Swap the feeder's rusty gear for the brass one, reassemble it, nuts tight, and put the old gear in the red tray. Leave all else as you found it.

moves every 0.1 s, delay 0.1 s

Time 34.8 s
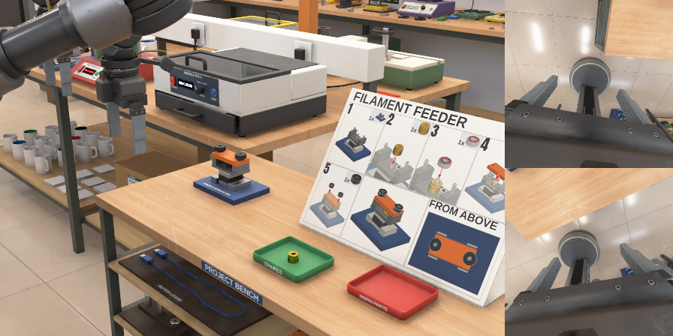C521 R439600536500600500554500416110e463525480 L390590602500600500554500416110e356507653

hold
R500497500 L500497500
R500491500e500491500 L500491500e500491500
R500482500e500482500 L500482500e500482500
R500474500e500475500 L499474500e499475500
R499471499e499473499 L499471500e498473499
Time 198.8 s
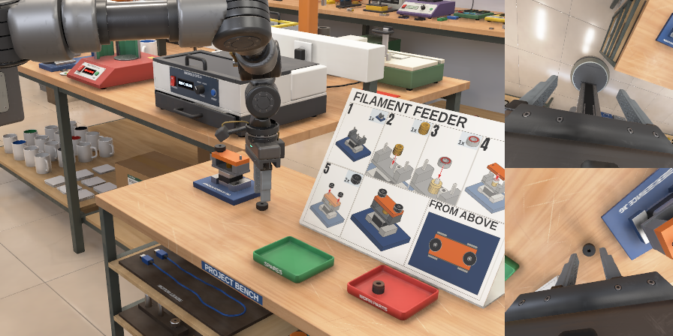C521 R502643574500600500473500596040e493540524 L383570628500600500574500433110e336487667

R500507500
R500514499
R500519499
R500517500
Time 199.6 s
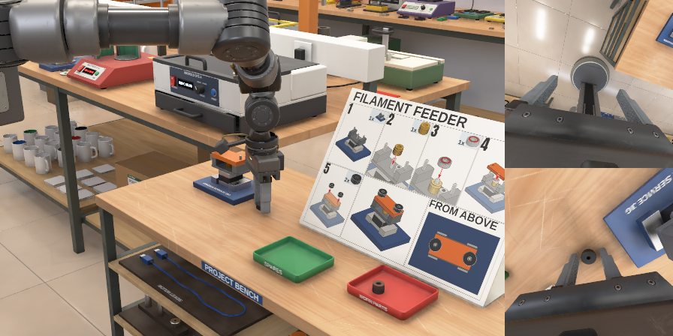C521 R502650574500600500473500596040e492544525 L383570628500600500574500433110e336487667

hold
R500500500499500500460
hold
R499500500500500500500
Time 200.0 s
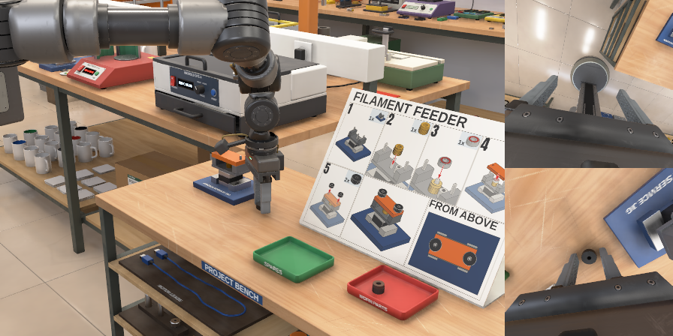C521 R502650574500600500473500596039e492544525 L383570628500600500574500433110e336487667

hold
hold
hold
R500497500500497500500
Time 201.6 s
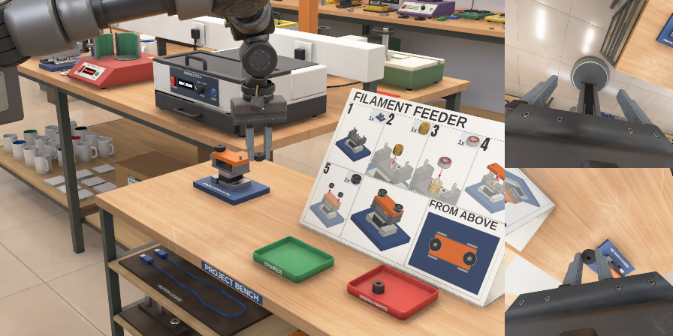C521 R499621579500600501407501462024e491524524 L383570628500600500574500433110e336486667

R480499534499442500500
R481501533500446500500
R483501530500452500500
R487504522500465500500
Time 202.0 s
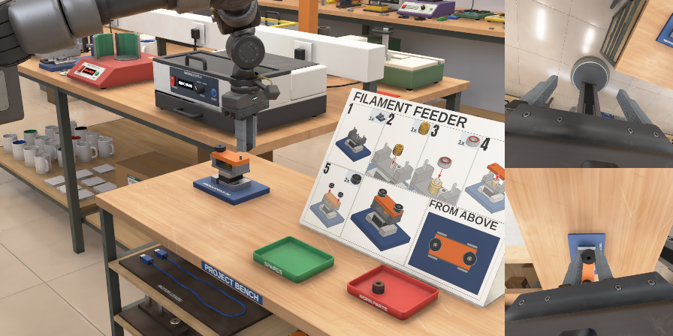C521 R493621590500600500448500415024e489523534 L383570628500600500574500433110e336486668

R492509513500477500500
R496510505500489500500
R499506502
hold
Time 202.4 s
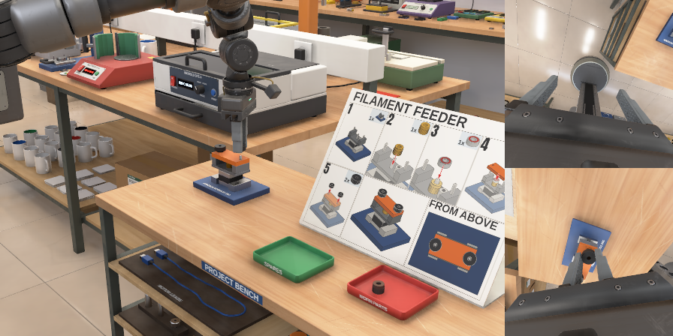C521 R490624594500600500473500404024e487524541 L383570628500600500574500433110e336486668

R500500500
hold
hold
R500504500
R500508500
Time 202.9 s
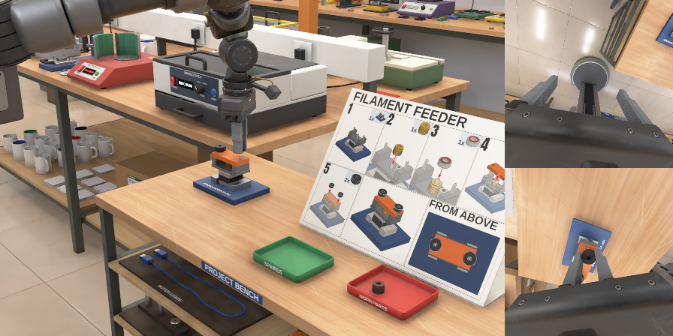C521 R490624595500600500473500404024e487524541 L383570628500600500574500433110e336486668

R500511500
R500509500
hold
R500502500
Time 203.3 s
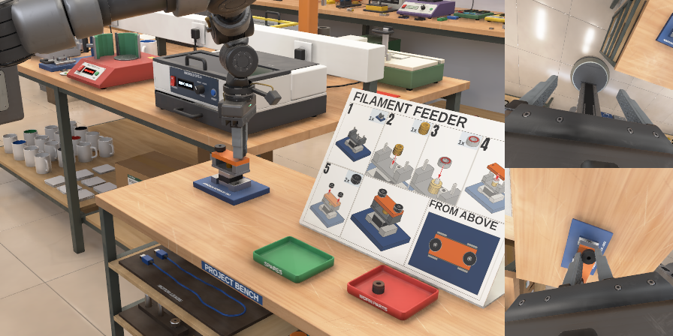C521 R490627595500600500473500404024e487526542 L383570628500600500574500433110e336486668

hold
hold
hold
R500501500501524500500
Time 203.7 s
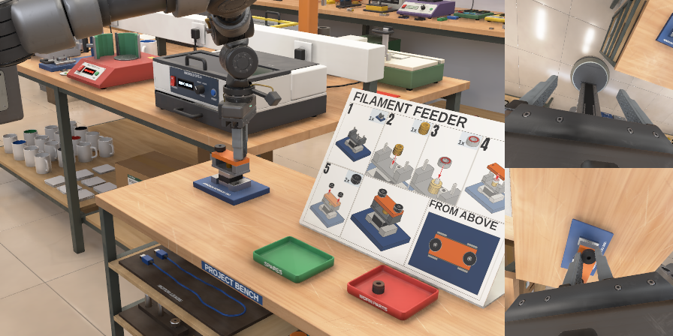C521 R490627595500600500473500404023e487527542 L383570628500600500574500433110e336486668

R500501500501549500500
R500501500501567501500e504511493
R500501499501569501500
R500501499500569500500
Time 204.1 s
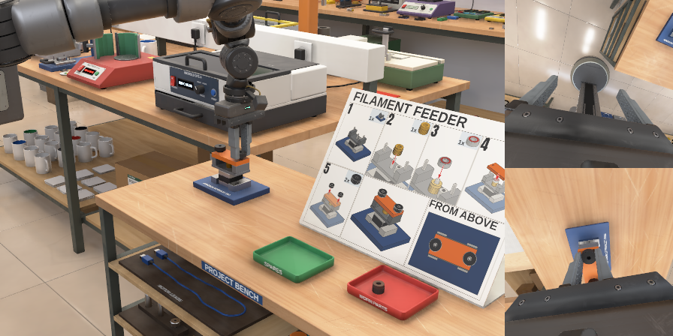C521 R490627595500600500423500436023e488529541 L383570628500600500574500433110e336486668

R500501499500569500500
R499501499500570500500
R499501499500570500500
R499501499500569500500e501503498
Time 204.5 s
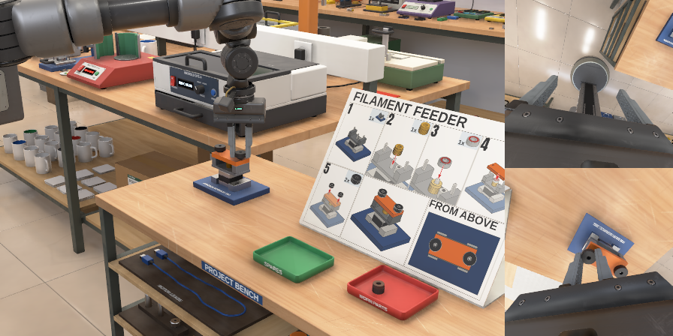C521 R490628595500600500402500519023e489534539 L383570628500600500574500433110e336486667

R499501499500569500500
R499501499500569500500e500500500
R499501499500569500500e500500500
R499501499500569500500
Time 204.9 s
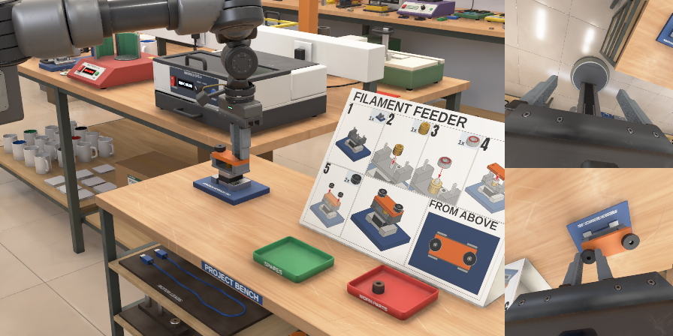C521 R490628595500600501453500588023e489536538 L383570628500600500574500433110e336486667

R499501500500570500500e499498502
R499501500500569501500
R499501500500569501500e499497502
R499501500500569501500
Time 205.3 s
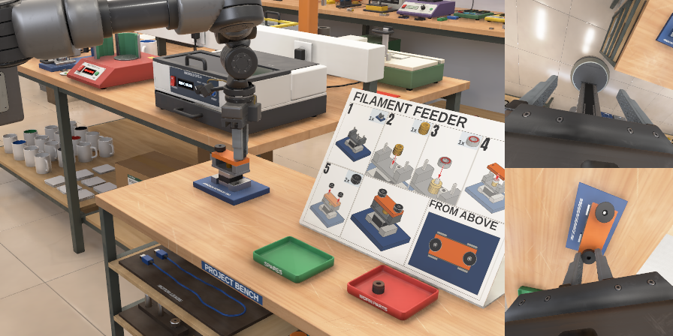C521 R490628595500600500540499592023e489535538 L383570628500600500574500433110e336487667

R499501500500569501500e500500500
R499501500500569501500e500500500
R499501500500568500500e500499500
R499501500500568500500e500499500
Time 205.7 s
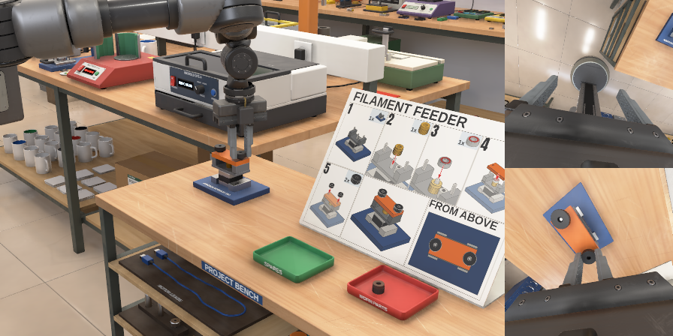C521 R490628595500600500596500526023e489535538 L383570628500600500574500433110e336486667

R499501500500569500500
R499501500500569500500e501500499
R499501500500565500500e501502499
R500501500500544500500
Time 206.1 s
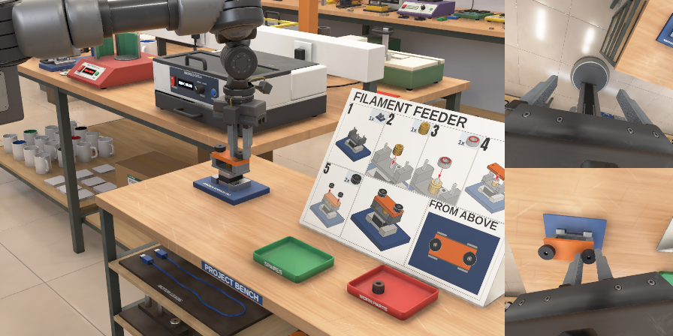C521 R490628595500600500581500442023e489536538 L383570628500600500574500433110e336486667

R500501500500521500500
hold
hold
R500501500500500500511
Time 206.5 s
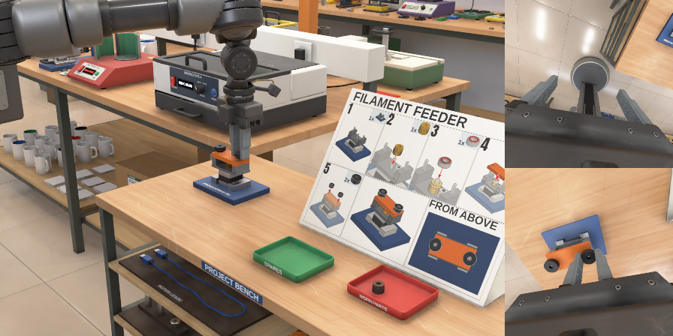C521 R490628595500600500562500421023e489536538 L383570628500600500574500433110e336486668

hold
hold
hold
R500500500500495500500
